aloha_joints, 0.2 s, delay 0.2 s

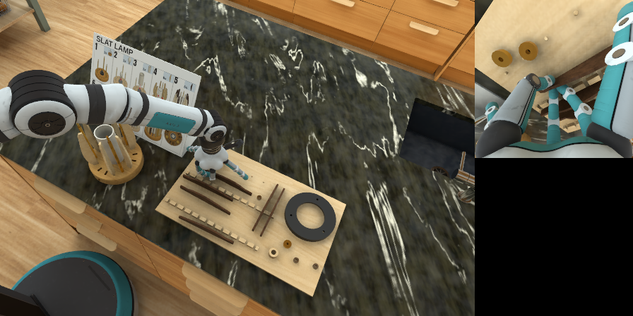R joints 22 79 50 0 51 145, 704 -259 24, 0 0 -100, -97 -22 0, 6, tips 0 -11 147, 112 -36 130, 7 9 148, -7 9 148, -112 -37 130. Torso joints 913. Base. Camera 306 -644 954, 45 32 -83, 66 -75 7
[0.384, 1.373, 0.878, 0.001, 0.891, 2.532, 0.04, 0.000, -0.011, 0.147, 0.112, -0.036, 0.130, 0.007, 0.009, 0.148, -0.007, 0.009, 0.148, -0.112, -0.037, 0.130, 0.913, 0.000, 0.000, 0.000]

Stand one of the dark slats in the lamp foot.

[0.380, 1.364, 0.892, -0.013, 0.879, 2.544, 0.00, 0.000, -0.008, 0.146, 0.109, -0.035, 0.132, 0.004, 0.007, 0.146, -0.005, 0.007, 0.146, -0.112, -0.037, 0.130, 0.913, 0.000, 0.000, 0.000]
